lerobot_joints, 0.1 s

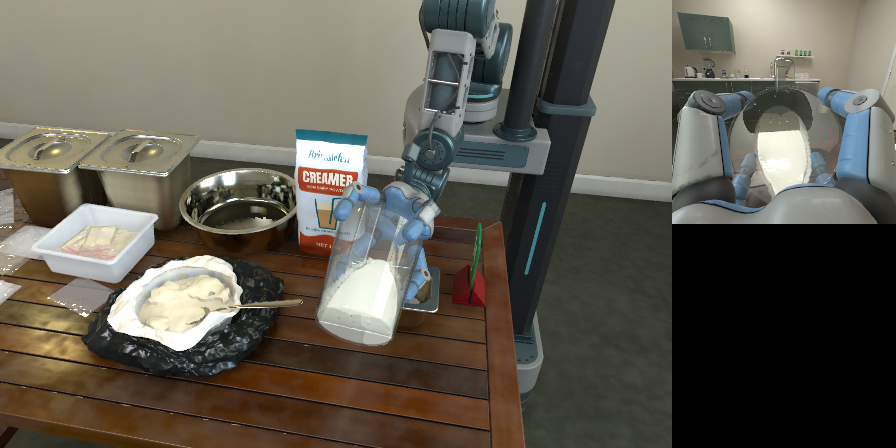R joints -97 20 52 127 12 -94 147, 167 678 172, 20 98 9, 71 -8 -70, 111, tips 0 -62 157, 69 0 157, 0 68 158, -69 0 157. Torso joints 538. Camera 109 1252 612, 16 -81 -57, -98 -19 0
{"j1.pos": -97.2, "j2.pos": 19.9, "j3.pos": 51.8, "j4.pos": 127.3, "j5.pos": 12.3, "j6.pos": -94.3, "j7.pos": 146.7, "grip.pos": 69, "thumb_x.pos": 0.0, "thumb_y.pos": -62.3, "thumb_z.pos": 157.1, "index_x.pos": 69.4, "index_y.pos": 0.0, "index_z.pos": 157.0, "middle_x.pos": 0.0, "middle_y.pos": 67.7, "middle_z.pos": 157.7, "ring_x.pos": -69.3, "ring_y.pos": 0.0, "ring_z.pos": 157.3, "t1.pos": 537.6}

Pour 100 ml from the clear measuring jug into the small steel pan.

{"j1.pos": -97.3, "j2.pos": 20.0, "j3.pos": 51.9, "j4.pos": 127.2, "j5.pos": 12.2, "j6.pos": -94.7, "j7.pos": 146.6, "grip.pos": 60, "thumb_x.pos": 0.0, "thumb_y.pos": -43.2, "thumb_z.pos": 156.0, "index_x.pos": 31.4, "index_y.pos": 10.0, "index_z.pos": 153.0, "middle_x.pos": -5.0, "middle_y.pos": 22.7, "middle_z.pos": 148.7, "ring_x.pos": -23.4, "ring_y.pos": 9.0, "ring_z.pos": 149.8, "t1.pos": 537.8}
